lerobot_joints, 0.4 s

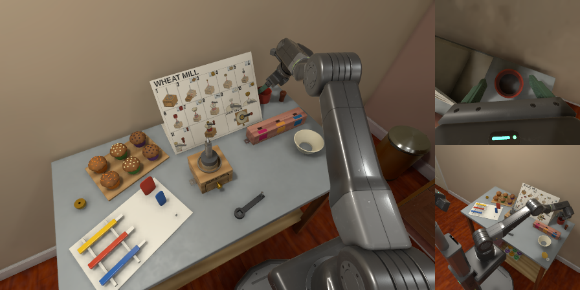R joints 20 80 22 30 59 119, 852 -249 85, 47 28 -84, 50 -87 0, 94. Torso joints 526. Base. Camera 116 281 764, 58 -22 -79, -38 -93 -1
{"j1.pos": 20.0, "j2.pos": 79.9, "j3.pos": 22.4, "j4.pos": 29.5, "j5.pos": 58.7, "j6.pos": 118.6, "grip.pos": 85, "t1.pos": 526.0, "forward.pos": 0.0, "left.pos": 0.0, "turn_left.pos": 0.0}

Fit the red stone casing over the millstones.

{"j1.pos": 20.1, "j2.pos": 83.8, "j3.pos": 20.6, "j4.pos": 30.2, "j5.pos": 56.8, "j6.pos": 117.3, "grip.pos": 85, "t1.pos": 526.1, "forward.pos": 0.0, "left.pos": 0.0, "turn_left.pos": 0.0}
